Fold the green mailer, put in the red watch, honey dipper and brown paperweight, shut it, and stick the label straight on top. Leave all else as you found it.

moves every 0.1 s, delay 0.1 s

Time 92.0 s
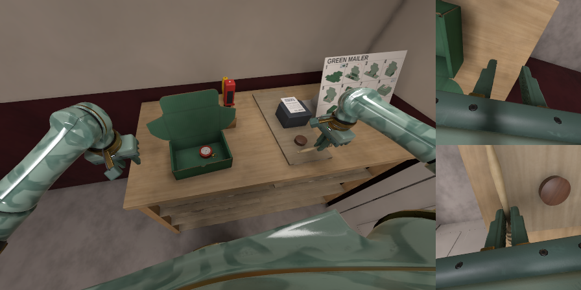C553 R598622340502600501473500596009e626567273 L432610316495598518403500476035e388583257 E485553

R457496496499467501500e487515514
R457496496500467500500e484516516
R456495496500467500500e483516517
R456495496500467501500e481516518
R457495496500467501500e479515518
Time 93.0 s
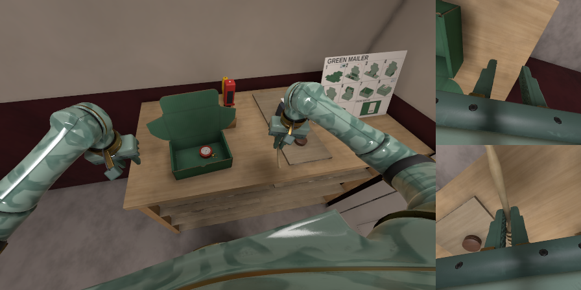C553 R555617337501600502401500512009e608581291 L432610316495598518403500476035e388583257 E485553

R458495495500467501500e475501522
R458495496500467501500e475496523
R458496496500467500500e472498522
R457497496500467500500e470498521
R457500495500467501500e467501518
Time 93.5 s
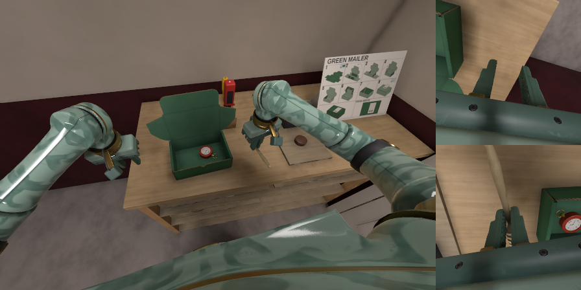C553 R532615335499600502411500454009e594582302 L432610316495598518403500476035e388583257 E485553

R457501495500467501500e467500516
R457503495500467501500
R457503496500467501500e462503510
R457504496500467500500e462503508
R457503496501467500500e461503506
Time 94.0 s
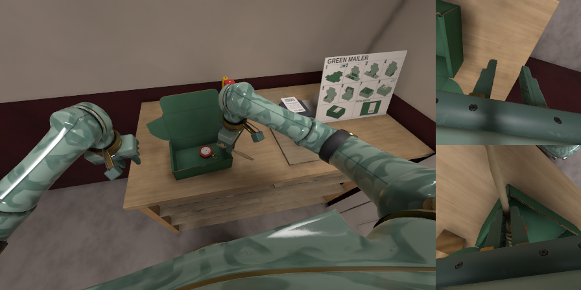C553 R510616333498600500453499412009e576582310 L432610316495598518403500476035e388583257 E485553

R457503495501466501500e461501505
R458504496500467501500
R462509496500470501500
R468517497501475501500
R480531498501485501500
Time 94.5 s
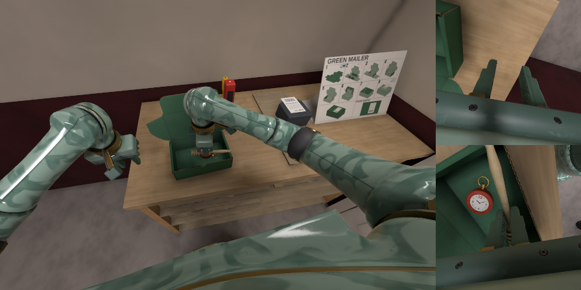C553 R488619332498600499510499400009e556584312 L432610316495598518403500476035e388583257 E485553

R491543499500493500500
R499545499
R501538499501500501500
R501526500
R501515500501501500512e499508491
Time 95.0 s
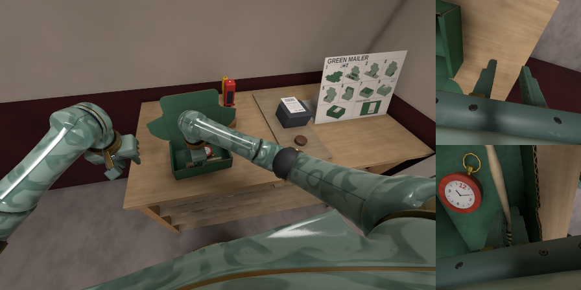C553 R482638331498600499525499403009e549594303 L432610316495598518403500476035e388583257 E485553

R501507500
R501502500500500500500
hold
hold
hold
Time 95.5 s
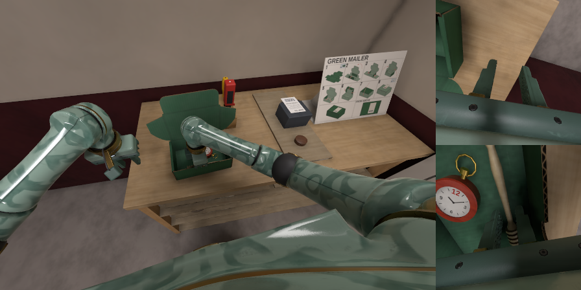C553 R483642331498600499524500403021e548596301 L432610316495598518403500476035e388583257 E485553

R500500499
hold
hold
R501500499
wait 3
R500490500
R500478500
R500463500
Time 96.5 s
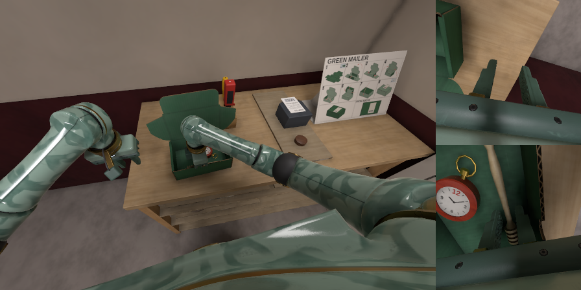C553 R483640331498600499524500403021e549596301 L432610316495598518403500476035e388583257 E485553

R502455500500501500507
R511455502500505500500
R523463505500510501516
R540476509500517502500
R553486512499523503516e553492504
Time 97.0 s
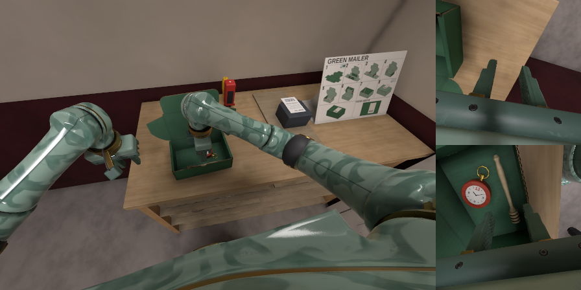C553 R489620332497600501515501401044e554587310 L432610316495598518403500476035e388583257 E485553

R561492513499527503500e558495496
R562494513499528503515e558495491
R562494514500527503500e557492487
R562495514500527503504e555491483
R563497514501528502500e552491478
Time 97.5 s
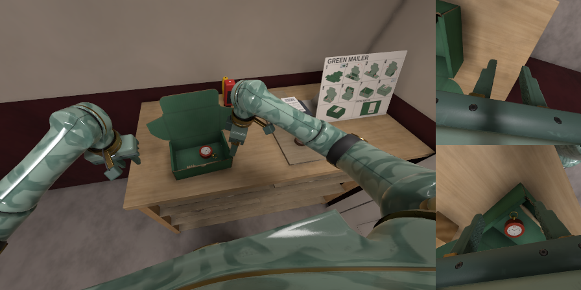C553 R520615339491600504468501405079e583583307 L432610316495598518403500476035e388583257 E485553

R562500514501528502500e547491475
R562502515502527502500e544490473
R563504515502527502500e541488471
R563504514503528501500e537486471
R563504514503528501500e533484472
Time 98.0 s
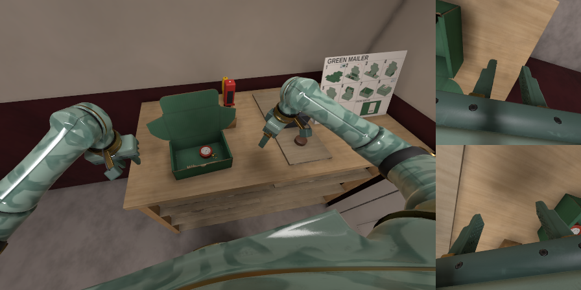C553 R552616346490599511427501432079e607579293 L432610316495598518403500476035e388583257 E485553

R562504514503527501500e530482474
R562504514503527502500e526481476
R563504514503527501500e523480478
R561504513502526501500e518482482
R548503510502521501500
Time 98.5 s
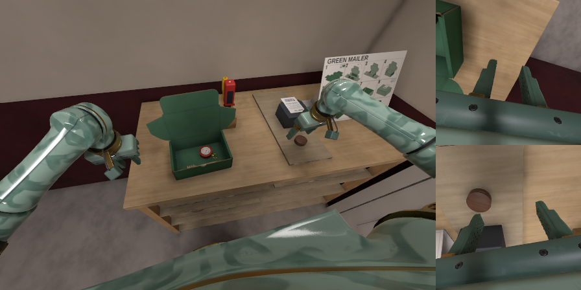C553 R585618353495598520403501475079e622569280 L432610316495598518403500476035e388583257 E485553

R533502507502515501500
R517500504501508500500
hold
R500500499
hold
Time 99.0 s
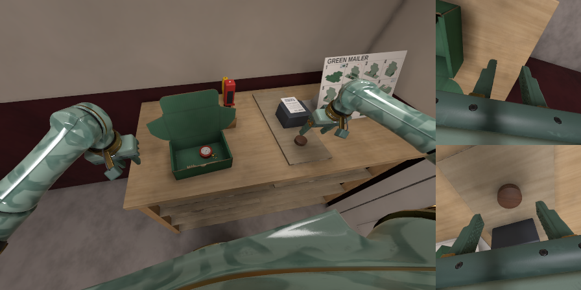C553 R597619356498597522400500493079e626565276 L432610316495598518403500476035e388583257 E485553

hold
R499507502
R499517505
R499529509
R499535511
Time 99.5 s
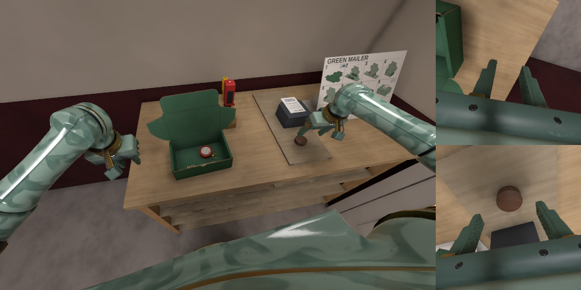C553 R597624357498597522400500493079e624567277 L432610316495598518403500476035e388583257 E485553

R498535510
R498529508
R499521505
R500512503
R500506501
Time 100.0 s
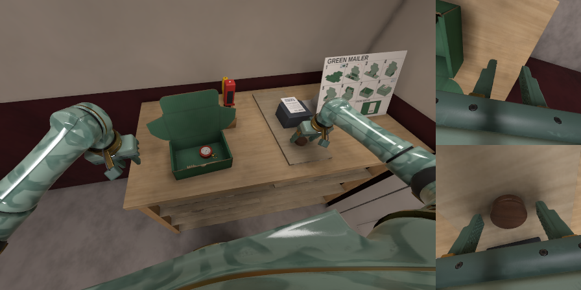C553 R596639361498598522400500493079e617578279 L432610316495598518403500476035e388583257 E485553

hold
hold
R500499499501500500466
hold
R500499500500500500500
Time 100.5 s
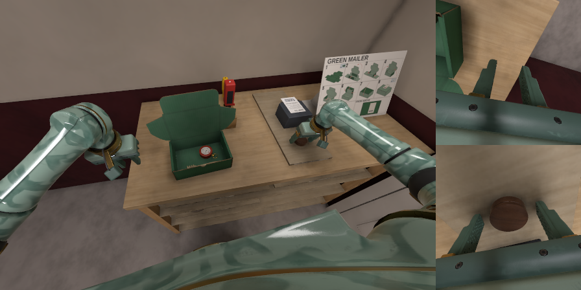C553 R596640361498597523400500493079e617579279 L432610316495598518403500476035e388583257 E485553

hold
hold
R500500499
hold
hold
R500500500500500500493
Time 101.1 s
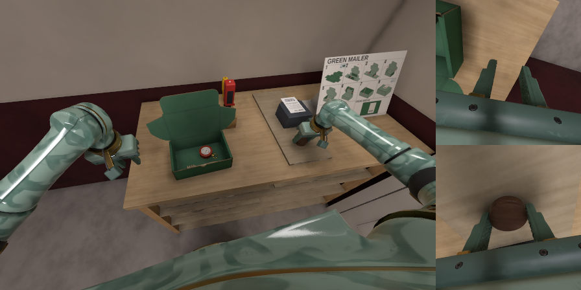C553 R596639361498597523400500493050e617579279 L432610316495598518403500476035e388583257 E485553

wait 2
R500494500
R500485499
R501470497
R498460493e513481498
R487460490500501500500
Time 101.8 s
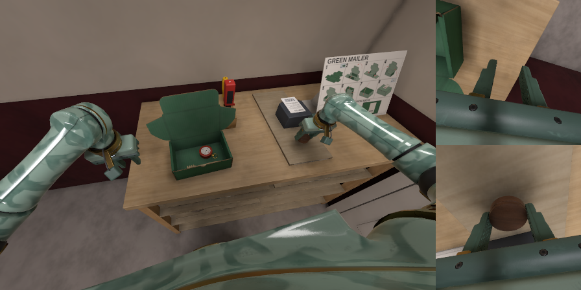C553 R596631361498597523400500493050e619576279 L432610316495598518403500476035e388583257 E485553

R471468489
R455478489499502500500
R443488487499502500500
R437493487500502500500
R436493487500502500500e473519522
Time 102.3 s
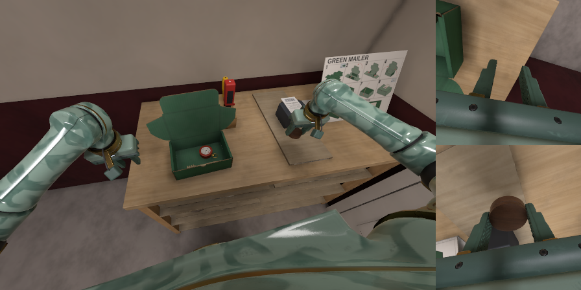C553 R576619355500597523400500496050e619572283 L432610316495598518403500476035e388582257 E485553

R437493488500503501500e468519524
R437493488500503501500e465517526
R436493487500503500500e462513528
R436493487500502500500e459510528
R437494488500502501500e456507527
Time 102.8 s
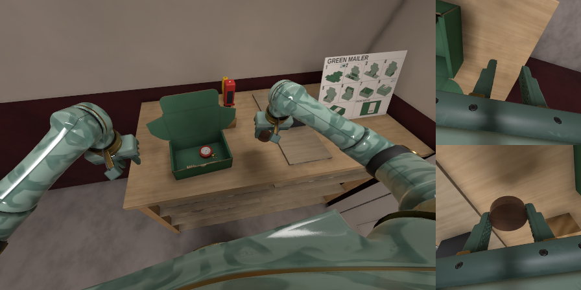C553 R543616349501597523400501501050e603581296 L432610316495598518403500476035e388583257 E485553

R437497488500503501500e453506525
R436499489e448505523
R435501490500503500500e445504519
R435503491e443503514
R435503492501503501500e442502509
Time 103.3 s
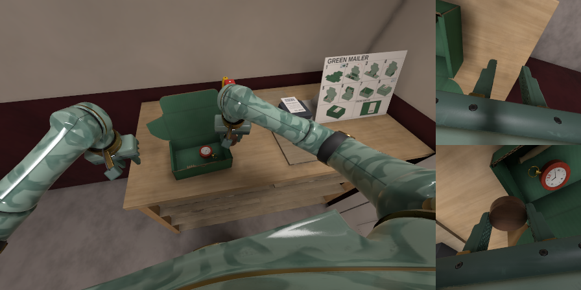C553 R510615344502597522400501506050e577584309 L432610316495598518403500476035e388583257 E485553

R435503491501503501500e441501504
R437504491e441500499
R444510492500502501500
R453519494
R472533496
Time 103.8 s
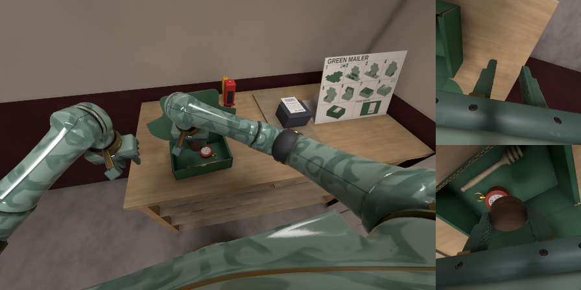C553 R478619341503597522401501510050e547583311 L432610316495598518403500476035e388583257 E485553

R488544498
R498545499
R501538500
R502526500
R502516500500501501514
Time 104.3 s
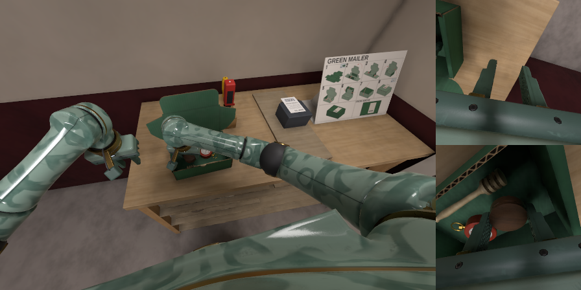C553 R473639340503597522401500510050e539589305 L432610316495598518403500476035e388583257 E485553

hold
R501502500500500500500
hold
hold
hold
hold
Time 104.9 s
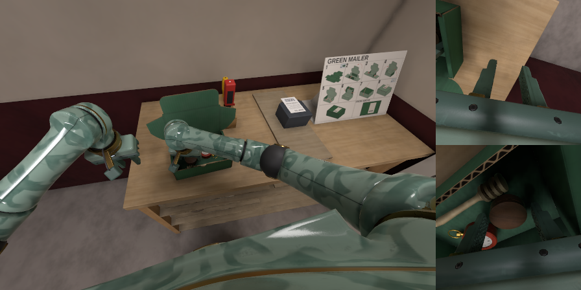C553 R473641341502597522401500511064e540590304 L432610316495598518403500476035e388583257 E485553

hold
R501500500
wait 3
R500488500 L502496502500506499500e497494503
R501475500 L503491504499513499500e495489505
R501460500 L505485507498522498500e498489509
R504451500499499500500 L507480509497529497503e503492511
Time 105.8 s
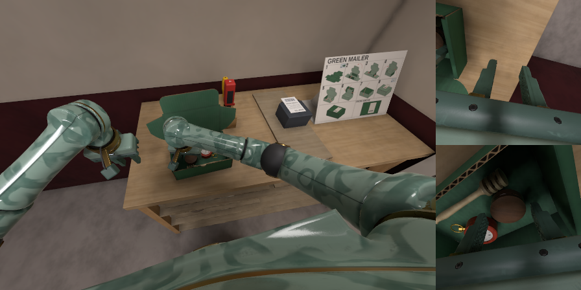C553 R473637341502597523401500510064e540589305 L433609317498598518401500485035e387580258 E485553

R517453498496494499500 L508478511497532496500e505492514
R534462496493488499500 L508477512498533497500e501485515
R551473494489482498500e549486519 L508478511498533497500
R561479494487477498496e561478519 L508477511498534497500
R561480497488473499500e560479513 L508479514499534496500e505482518
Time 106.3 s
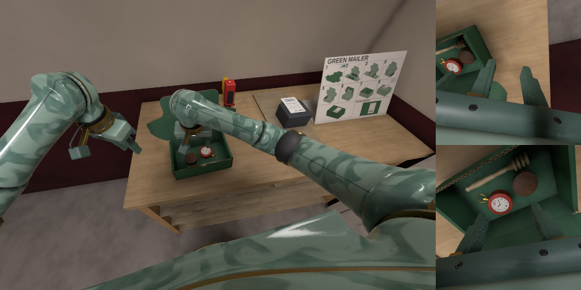C553 R485616339500599514400500495064e552583312 L437598322511599511408506539038e388574265 E485553

R555477502490471500488e552481506 L506482519501532496497e505481518
R544474508494468503500e542484502 L504488519502525497497e507486515
R537470515498465505493e537482501 L503492517503517498500e507492511
R533469517500464507500 L502496510502509499500
R531469518501464507493
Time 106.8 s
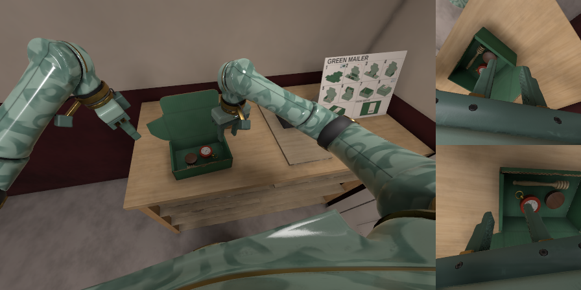C553 R511604341493600501417494444045e578574315 L440591331520598504438509578035e392567273 E485553

R526473520501464507500e520486500
R518477521502465507500e512485502
R509484521502471506500e503489504
R501491518503479504500e496493505 L500500501
R497495514503485503500 L501499507502505499500
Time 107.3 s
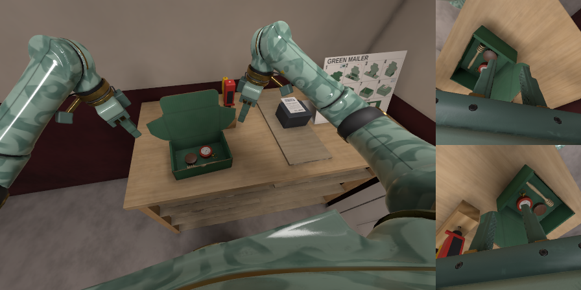C553 R522591351481598495465489407038e586568315 L440590332520598505441509580035e392567274 E485553

R496496512503488503497 L502496515504512499500
R496496516503485504500 L504493526506520498500
R495495521504479504500e486497506 L505492534507525497500e524497519
R494494525505476505500e483496507 L504493531507522497500e521495517
R493494524506477505500e483495506 L502495522505516498500
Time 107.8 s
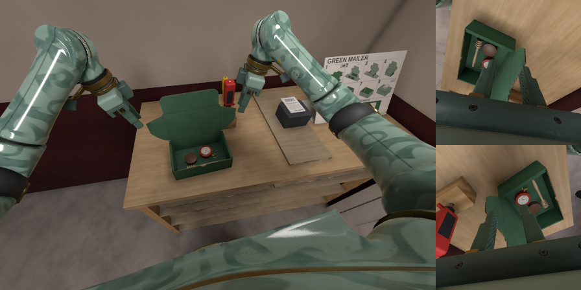C553 R521588360476597494495493400035e580566318 L441588342525597506463504593035e399567280 E485553

R494495517505482505500e487494506 L501497510503509499500
R497496511503487503500
R499498506
L500499500
R500499500501500500500
